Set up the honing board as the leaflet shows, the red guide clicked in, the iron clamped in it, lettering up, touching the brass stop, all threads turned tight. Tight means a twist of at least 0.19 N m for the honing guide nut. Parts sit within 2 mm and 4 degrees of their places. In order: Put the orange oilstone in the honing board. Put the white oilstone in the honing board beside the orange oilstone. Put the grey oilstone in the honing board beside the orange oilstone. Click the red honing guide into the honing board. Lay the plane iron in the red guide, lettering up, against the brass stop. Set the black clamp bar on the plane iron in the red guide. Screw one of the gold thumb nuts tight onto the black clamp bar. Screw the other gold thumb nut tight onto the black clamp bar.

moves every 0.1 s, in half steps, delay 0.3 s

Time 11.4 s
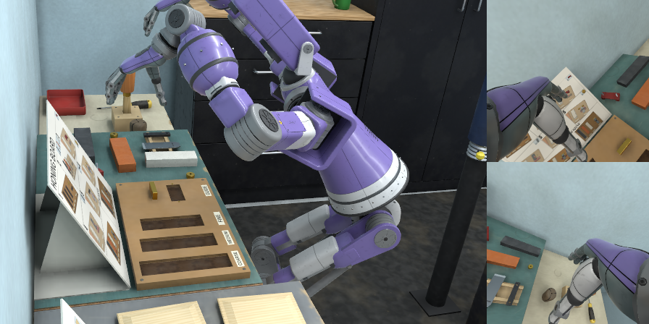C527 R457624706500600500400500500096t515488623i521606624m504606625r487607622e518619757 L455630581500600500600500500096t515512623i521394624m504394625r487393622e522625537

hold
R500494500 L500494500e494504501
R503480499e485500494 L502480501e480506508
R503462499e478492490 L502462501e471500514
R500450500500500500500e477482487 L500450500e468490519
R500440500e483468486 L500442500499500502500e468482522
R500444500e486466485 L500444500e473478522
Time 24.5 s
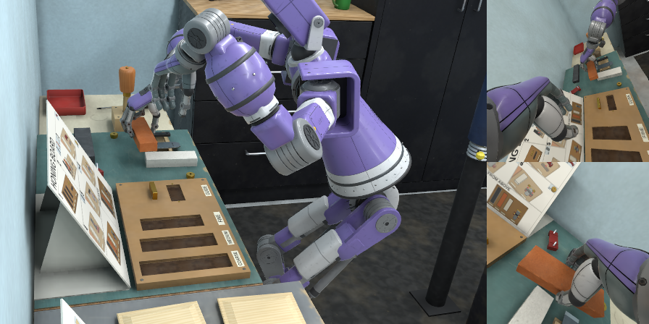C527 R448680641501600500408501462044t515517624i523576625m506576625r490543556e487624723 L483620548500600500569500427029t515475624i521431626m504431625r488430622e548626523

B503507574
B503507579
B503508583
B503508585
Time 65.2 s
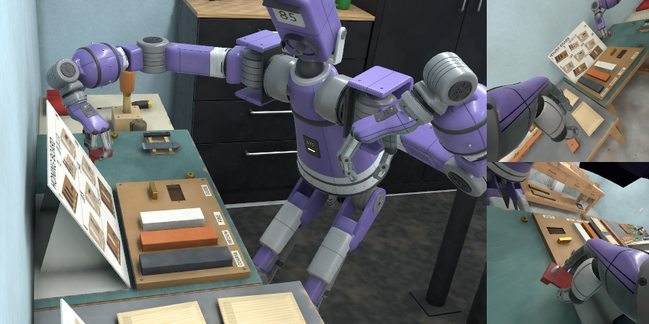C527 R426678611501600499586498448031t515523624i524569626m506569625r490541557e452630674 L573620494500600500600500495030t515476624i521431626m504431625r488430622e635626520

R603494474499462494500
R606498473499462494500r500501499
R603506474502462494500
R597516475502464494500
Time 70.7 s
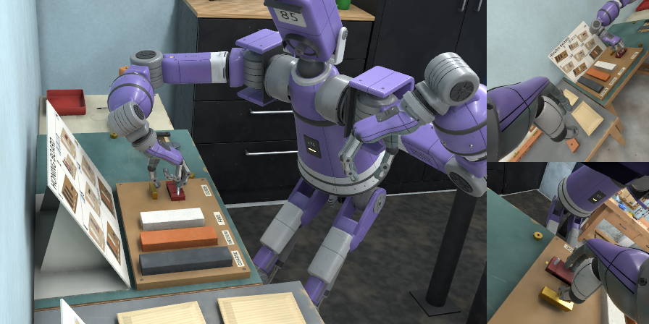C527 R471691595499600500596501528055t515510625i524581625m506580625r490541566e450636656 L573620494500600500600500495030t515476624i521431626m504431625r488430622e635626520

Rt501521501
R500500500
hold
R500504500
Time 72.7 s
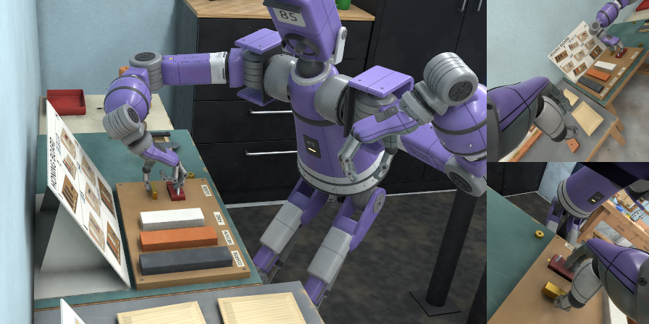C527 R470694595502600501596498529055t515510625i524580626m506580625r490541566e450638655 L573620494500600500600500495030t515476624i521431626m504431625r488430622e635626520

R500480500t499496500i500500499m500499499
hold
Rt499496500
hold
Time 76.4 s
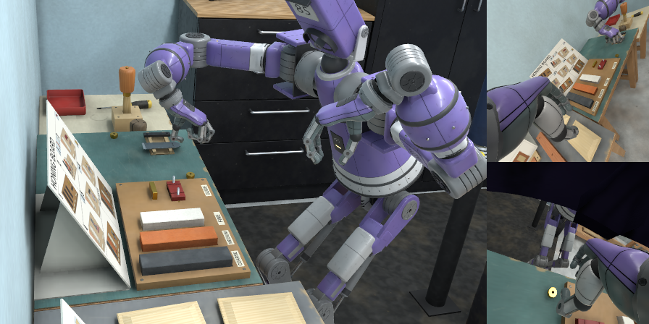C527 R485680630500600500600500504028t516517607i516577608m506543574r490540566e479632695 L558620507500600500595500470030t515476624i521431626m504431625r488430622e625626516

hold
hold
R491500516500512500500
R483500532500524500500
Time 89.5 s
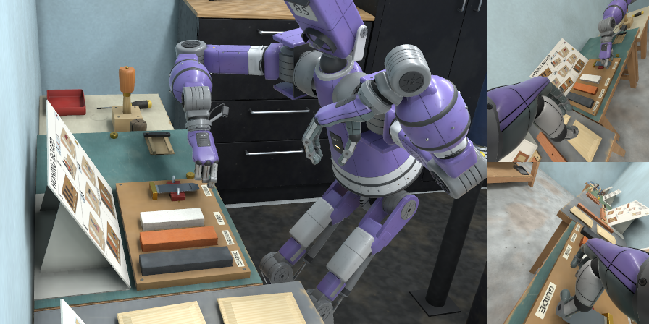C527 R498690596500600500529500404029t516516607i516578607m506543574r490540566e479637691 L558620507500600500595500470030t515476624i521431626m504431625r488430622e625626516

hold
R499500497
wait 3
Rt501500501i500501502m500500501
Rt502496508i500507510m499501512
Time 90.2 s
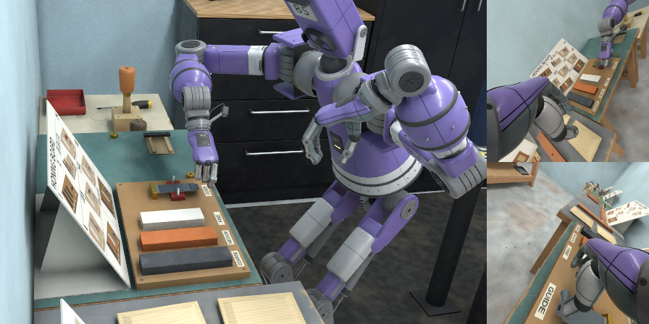C527 R498690595500600500529500404029t516516607i516578608m506543574r490540566e479637691 L558620507500600500595500470030t515476624i521431626m504431625r488430622e625626516

Rt502487515i502517516m498514535
Rt498478514i505523513m499537546
Rt498479507i507517505m501557534
Ri506507500m502546514
Rt500494500i503503500m502527502
Rt500497500
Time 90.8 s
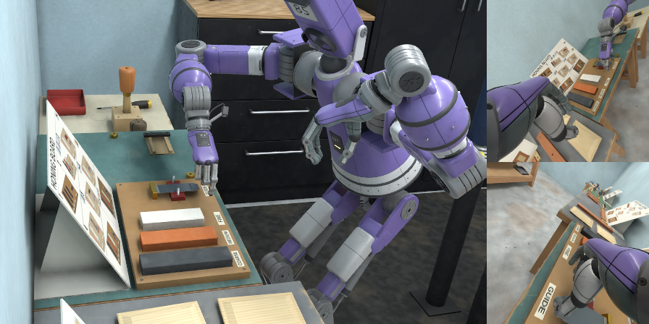C527 R498690595500600500529500404072t516498623i519602625m504568619r490540566e479637691 L558620507500600500595500470030t515476624i521431626m504431625r488430622e625626516

hold
hold
R495486511t500510502i500495501m500494500
R488472528t500513501i500489500m500489499
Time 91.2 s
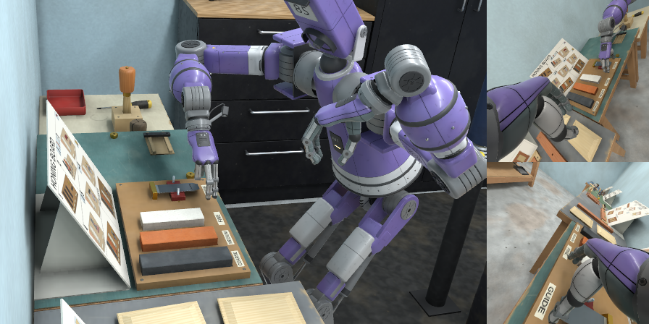C527 R498690595500600500529500404096t515488623i523605624m507606626r490540566e479637691 L558620507500600500595500470030t515476624i521431626m504431625r488430622e625626516

R473472557t500513501i500490500m500489500e515480559
R462484580i501493499m500489500e526482586
R454494595i501492499m500488500e536486593
R453496601501500498500t499503498i500489500m500488500
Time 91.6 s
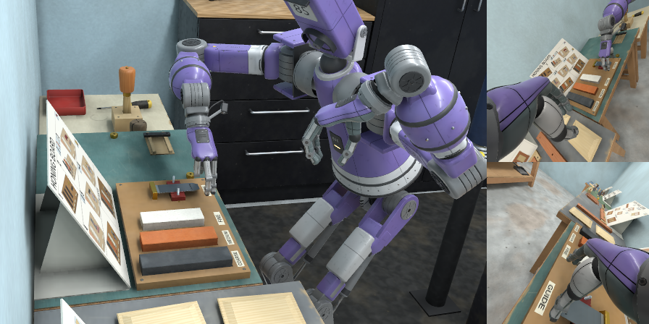C527 R497687599500600500529500404084t515497625i523595627m507598625r490540566e480635697 L558620506500600500595500470030t515476624i521431626m504431625r488430622e625626516

R454500599t499508499i500488500m500488500
R453502601t500510500i500489500m500489500
R455502598t500511500i500495500m500495500
R453500601t500501500i500499500
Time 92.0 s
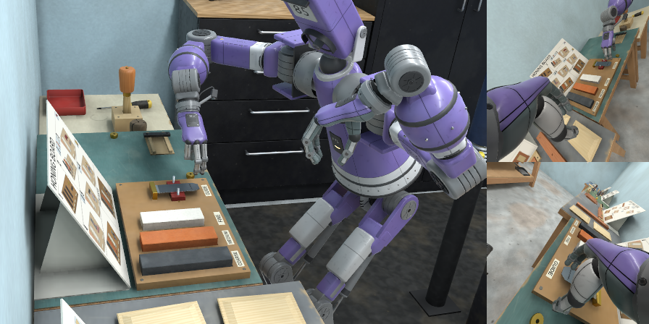C527 R489685616500600500529500404066t515504625i524585625m507585625r490540566e486633711 L558620507500600500595500470030t515476624i521431626m504431625r488430622e624626516

R454500599t500506500i500496500m500496499r500500499
R451500600t500503500i500498500m500498500r499500500
R452502598t500501500i500499500r500500501
R454502599t500502500m500501500r500500501
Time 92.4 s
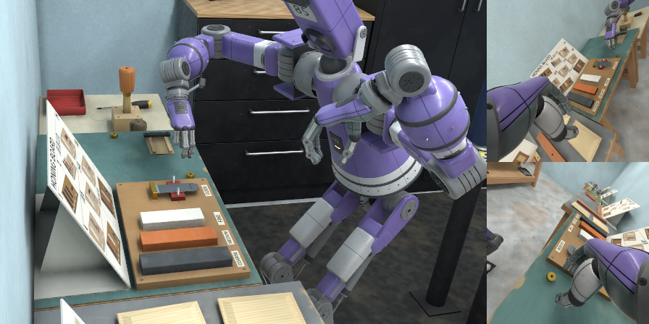C527 R479685636500600500529500404046t515515624i524576625m507576626r490540566e497632726 L558620507500600500595500470030t515476624i521431626m504431625r488430622e625626516

R453500601500502500500
R455500598
R452500598
R452504598
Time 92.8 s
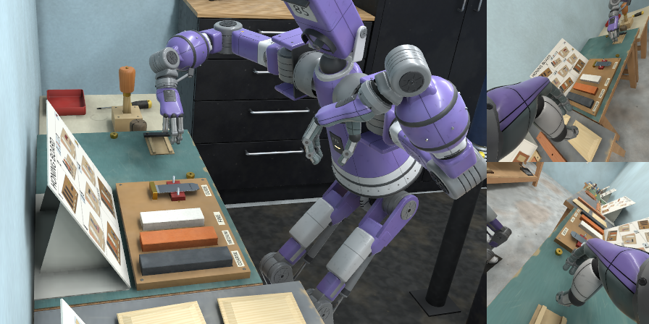C527 R468685659500600500529500404041t515518625i524574625m507574625r490540567e507630736 L558620507500600500595500470030t515476624i521431626m504431625r488430622e625626516

R459520588
R466536574
R477544547
R488538521
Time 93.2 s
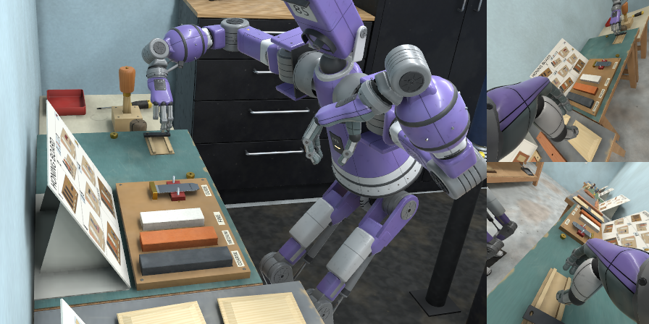C527 R459686679500600499528499404040t515519625i524574625m507574625r490540567e510629739 L558620507500600500595500470030t515476624i521431626m504431625r488430622e625626516

R498522503
R500508500
hold
R500500500
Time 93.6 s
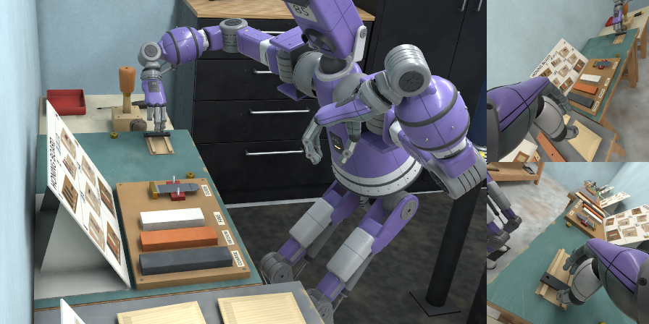C527 R455693687501600499528499404040t515519625i524574625m507574625r490540567e509629738 L558620507500600500595500470030t515476624i521431626m504431625r488430622e625626516

R500502500t500503500i500497500m500497500
R499510497i500498500m500499500r500500499
R499520497t500509498i499496499m500497499r500500498
R498526499t500501500i500499500m500499500r500500499
R500526500t500506499i500497500m500497500
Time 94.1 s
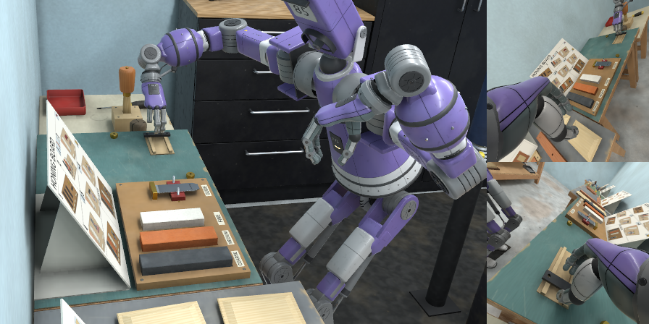C527 R455695687500600500528500404036t515521625i524572625m507573625r490540566e509630738 L558620507500600500595500470030t515476624i521431626m504431625r488430622e625626516

R500516500t500498501i500500501m500499501r500500501
R500506500502498501500t500503500i500498500m500498500
Rt500497501i500501500m499500500
R500500500500500500500m500501500
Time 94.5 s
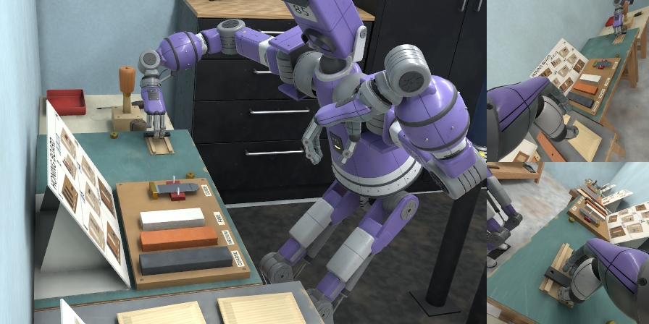C527 R455699687500600500528500404028t515526624i524570625m507570625r490540565e508630737 L558620507500600500595500470030t515476624i521431626m504431625r488430622e625626516

Ri500501500m500501500
Rt500499500
Rt500504500i500497500m500497500
Rt500506500i500495500m500495500
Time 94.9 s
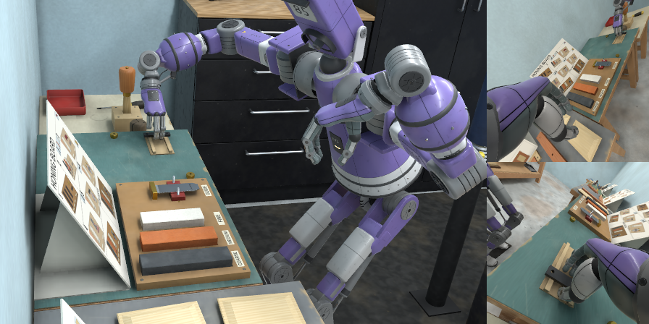C527 R455700687500600500528500404032t515524625i524570625m506571625r490540566e508631737 L558620507500600500595500470030t515476624i521431626m504431625r488430622e625626516

Rt500506500i500495500
Rt500505500i500495500m500495500
Rt500505500i500495500m500495500
Rt500505500i500495500m500495500
Rt500502499i500499500m500499500
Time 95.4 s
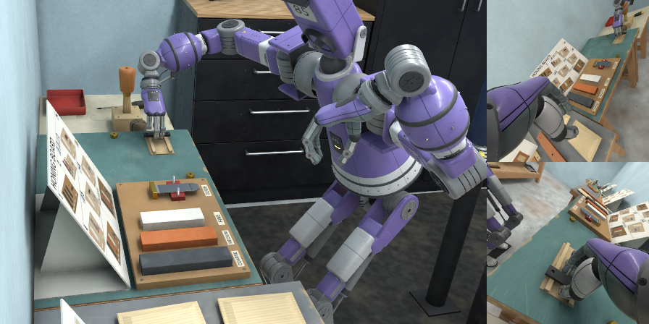C527 R455700687500600500528500404021t515530625i524565625m506566625r490540566e508631737 L558620507500600500595500470030t515476624i521431626m504431625r488430622e625626516

Rt500508497i499497498m500498498r500500499
Rt501513496i499494498m500495498r500500497
Rt501516495i499492497m500493497
R501496498t502514496r500500497
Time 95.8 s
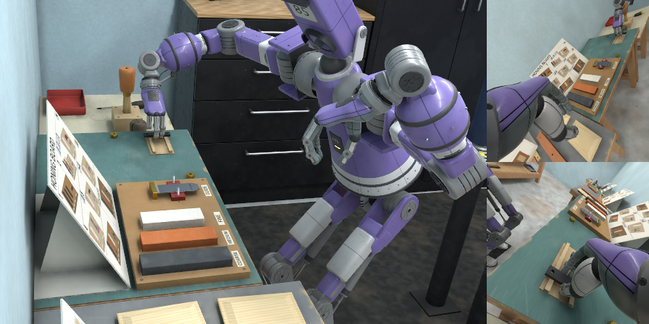C527 R455699687500600500528500404017t515531625i524563626m506563625r490540566e508631737 L558620507500600500595500470030t515476624i521431626m504431625r488430622e625626516

R501478498t502514496r500500497
R502456494500504500500i499493498
R505436479500518500500r500500497
R509426462500532500500
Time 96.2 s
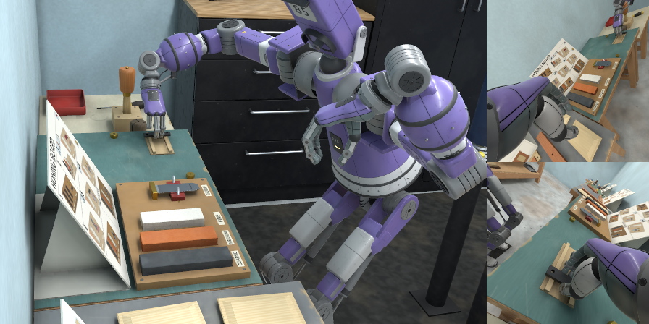C527 R455698687500600500528500404015t515532624i524562625m507563625r490540562e508630737 L558620507500600500595500470030t515476624i521431626m504431625r488430622e625626516

R512432450500538500500r500501497
R515446443500538500500
R519466430498540499500
R521482420498540499500r500501499
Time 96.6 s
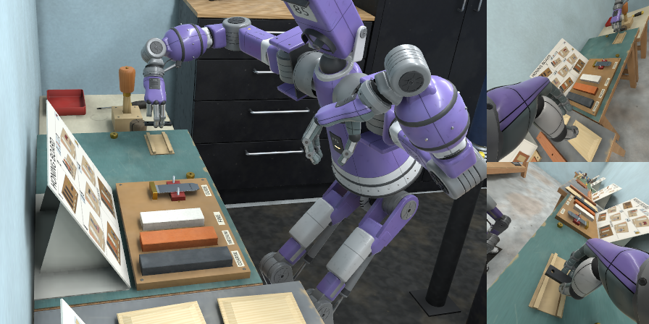C527 R456685681500600501510501401015t515532624i524562625m507563625r490541558e513627740 L558620507500600500595500470030t515476624i521431626m504431625r488430622e625626516

R523494414500540500500
R524498412500540500500
R524500412500540500500r500501499
R525500410498540499500
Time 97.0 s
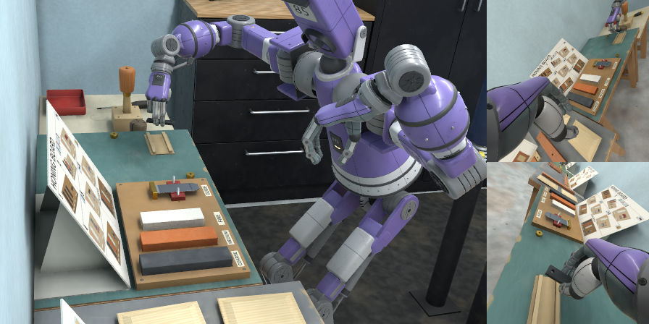C527 R460680665500600501483501402015t515532624i524562625m507563625r490542557e514626741 L558620507500600500595500470030t515476624i521431626m504431625r488430622e624626516

R525500410498540499500
R523498414499540502500
R524500412499540502500
R524500412500540500500e433522435
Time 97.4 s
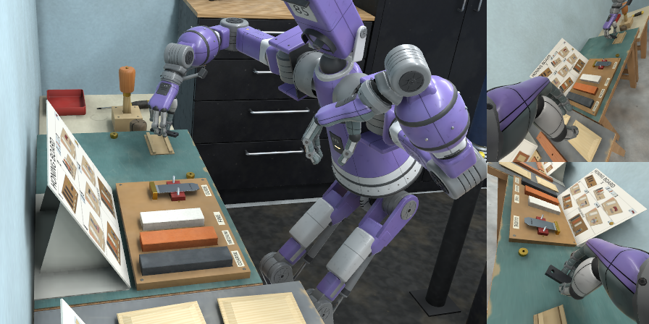C527 R465680647501600501456501410015t515532624i524562625m507563625r490543556e507629736 L558620507500600500595500470030t515476624i521431626m504431625r488430622e624626516

R523498409500542500500
R521496413499542502500
R524500412499542502500
R525500410499540502500
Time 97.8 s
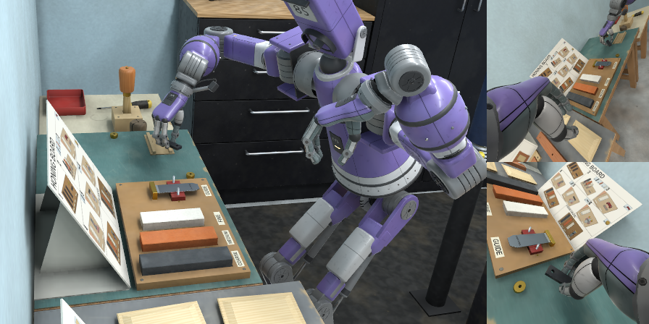C527 R470680632501600501436501423015t515532624i524562625m507563625r490543556e497633727 L558620507500600500595500470030t515476624i521431626m504431625r488430622e624626516

R525498410500540500500
R523502414500540500500e461518366
R520516424500538500500e476518377
R518532435500536500500e489524393
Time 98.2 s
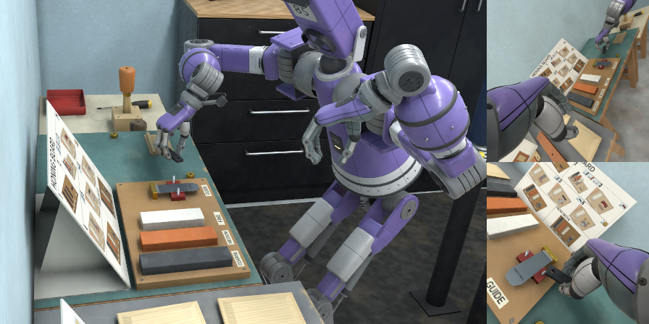C527 R475680611500600500415500448015t515532624i524562625m507563625r490543556e481640698 L558620507500600500595500470030t515476624i521431626m504431625r488430622e624626516

R511538459500526500500e498526433
R504534483e503520475
R501524498e503512495
R502508501500500500500
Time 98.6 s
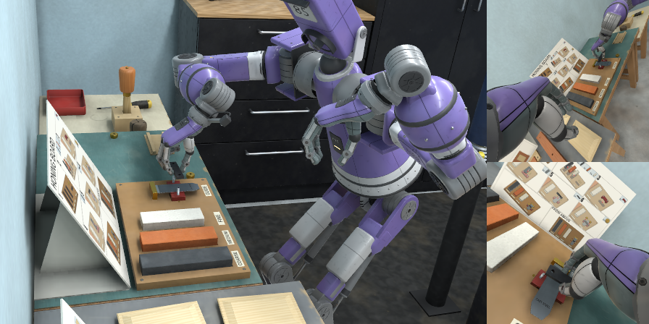C527 R479685598501600500405501470015t515532624i524562625m507563625r490543556e478644677 L558620506500600500595500470030t515476624i521431626m504431625r488430622e624626516

hold
hold
R498502499500502500500
R498506499502504501500
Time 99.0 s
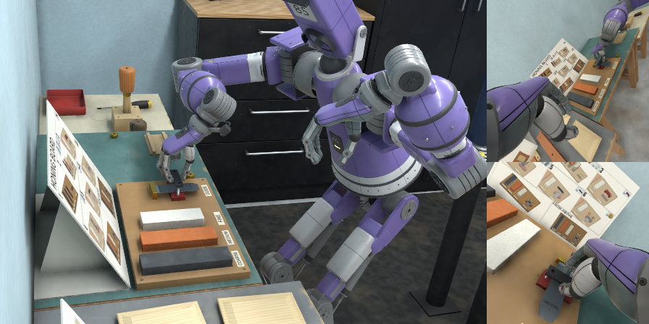C527 R479688598500600500404501471015t515532624i524562625m507563625r490543556e478646676 L558620507500600500595500470030t515476624i521431626m504431625r488430622e625626516

R500510500
R501512498
R500514500
R500514500
R500514500
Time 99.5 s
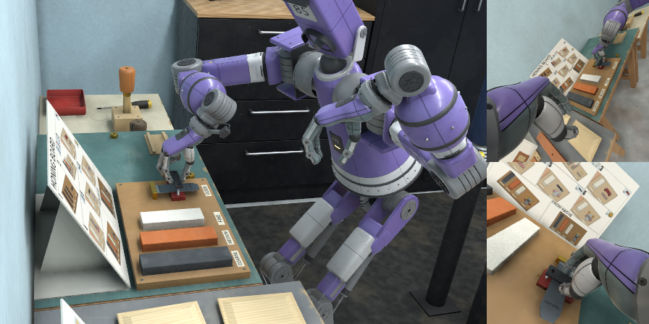C527 R479690598500600501404500473015t515532624i524562625m507563625r490543556e479647676 L558620507500600500595500470030t515476624i521431626m504431625r488430622e625626516

R500512500
R500508500
hold
hold
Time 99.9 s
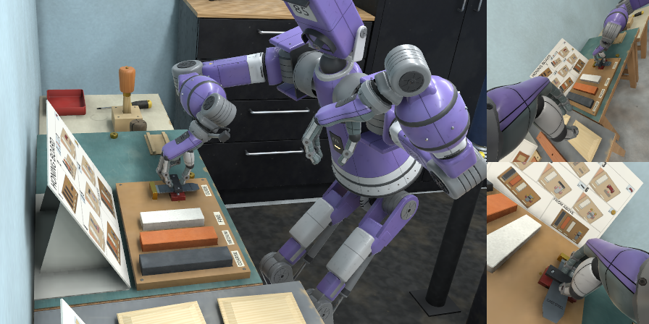C527 R479693597500600501404500473015t515532624i524562625m507563625r490543556e479649676 L558620507500600500595500470030t515476624i521431626m504431625r488430622e625626516

R500500500t501507498i499497499m499496499
Rt499500500i500499500m500499500
R500498500t500499500i500501500m500501500
Rt500498500i500501500m500502500
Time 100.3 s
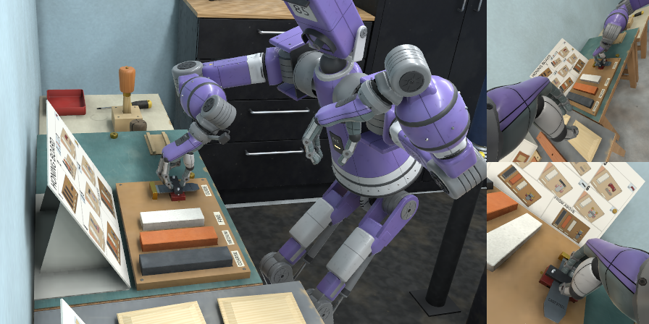C527 R479693597500600501404500473015t515532624i524563625m507563625r490543556e479649676 L558620507500600500595500470030t515476624i521431626m504431625r488430622e625626516

Rt500498500i500502500m500502500
Rt500498500i500503500m500503500
Rt500492500i500507500m500507500r500499504
Rt500493500m500505500r500499505
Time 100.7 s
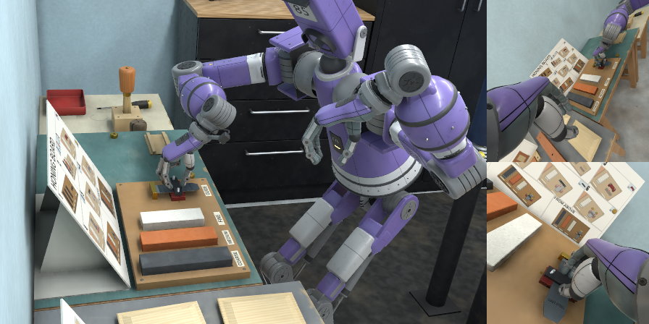C527 R479693598500600501404500473020t515530625i524564625m507565625r490543556e479649676 L558620507500600500595500470030t515476624i521431626m504431625r488430622e625626516

Rm500503500r500499505
Rr500499505
R500490500t500498500i500502500m500503500r500499505
R500470500r500499504
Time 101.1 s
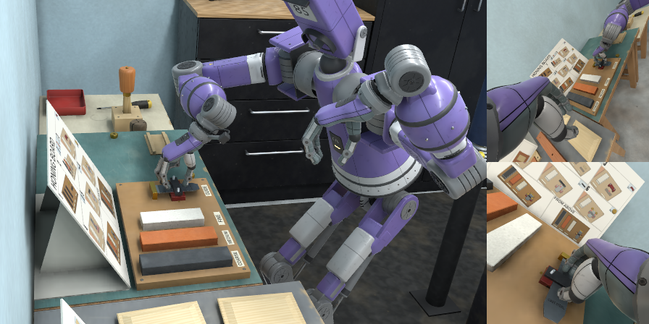C527 R479693597500600501404500473033t515523625i524571625m507571625r490542561e479649676 L558620507500600500595500470030t515476624i521431626m504431625r488430622e625626516

R494450513500496500500
R480438532500486500500e494458547
R462444559500476500500
R447470580498472499500
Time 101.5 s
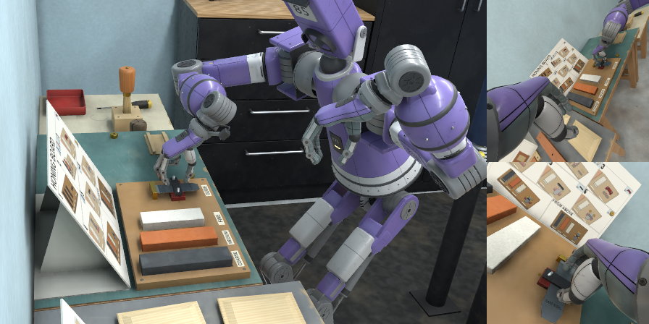C527 R478688598500600501404500472037t515521625i524573625m507574626r490540566e478646676 L558620506500600500595500470030t515476624i521431626m504431625r488430622e625626516

R439492592498470499500
R437500595500470500500
R438500593500470500500
R437500595500470500500
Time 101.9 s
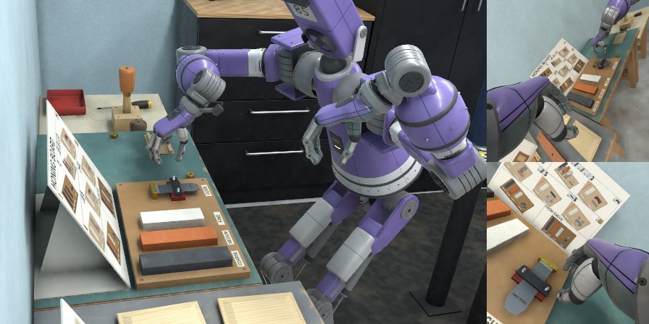C527 R469680612500600501411500455037t515521625i524573625m507574626r490540566e481640699 L558620507500600500595500470030t515476624i521431626m504431625r488430622e625626516

R438500593500470500500
R438500593500470500500
R438500591500472500500
R438500591500472500500
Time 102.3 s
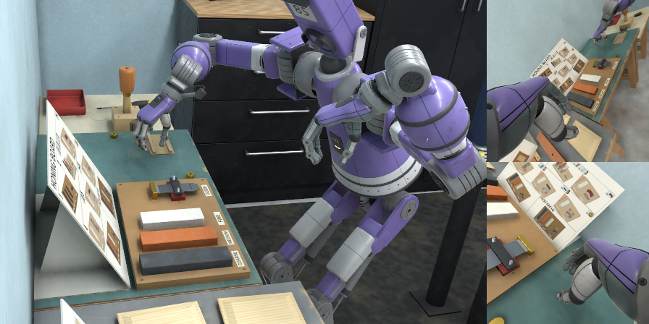C527 R456680632500600501422500437037t515521625i524573625m507574626r490540566e492636721 L558620507500600500595500470030t515476624i521431626m504431625r488430622e625626516

R439500592500470500500
R439502592500470500500
R438500593499470502500
R437500595500470500500
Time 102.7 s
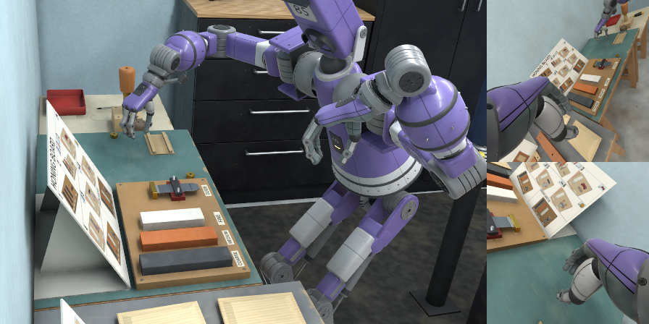C527 R445680648500600501435500424037t515521625i524573625m507574626r490540566e499633729 L558620507500600500595500470030t515476624i521431626m504431625r488430622e625626516

R439508592500468500500
R440518587500466500500e478506480
R448540579500468500500
R456560564502470501500
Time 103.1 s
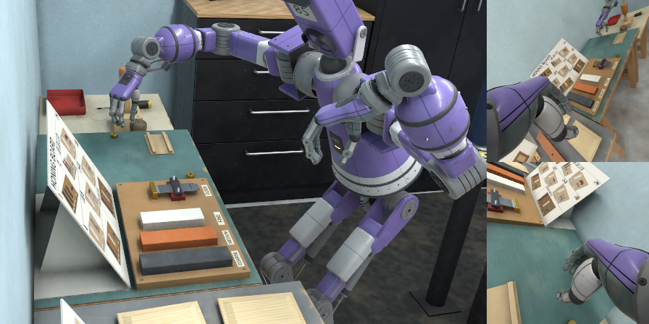C527 R431681670500600500454500411037t515521625i524573625m507574626r490540566e502632731 L558620507500600500595500470030t515476624i521431626m504431625r488430622e625626516

R472572544502476501500
R484558523502486501500
R493534510502494501500
R498514503
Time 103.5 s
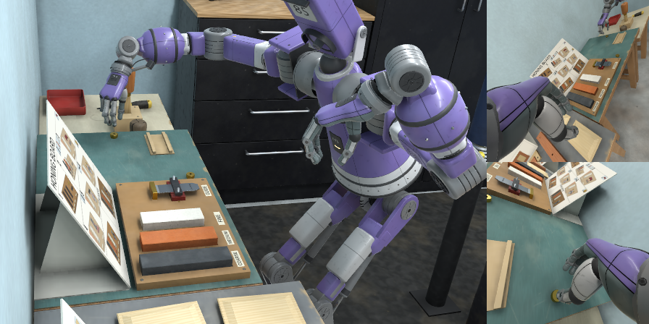C527 R422690682500600499472499404037t515521625i524573625m507574626r490540566e497634726 L558620507500600500595500470030t515476624i521431626m504431625r488430622e625626516

hold
hold
R500510500t500502500m500499500
R499522502i500498500m500498500
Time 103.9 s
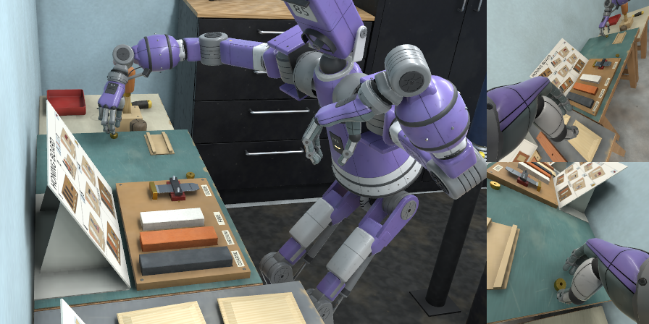C527 R421696684500600500477500403037t515521625i524573625m507574626r490540566e494638723 L558620507500600500595500470030t515476624i521431626m504431625r488430622e625626516

R499530502t500501500
R499528502
R500518500
hold
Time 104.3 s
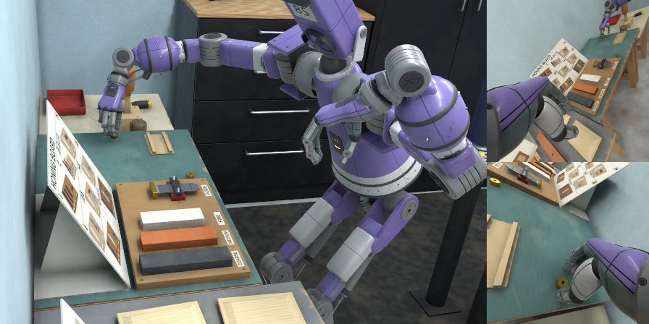C527 R421700684500600500477500403034t515522625i524572625m507572625r490540566e494639722 L558620507500600500595500470030t515476624i521431626m504431625r488430622e625626516

hold
Rt500503500i500497500m500497500
Rt500506500i500495500m500495500
Ri500495500m500494500
Rt500506500i500495500m500494500
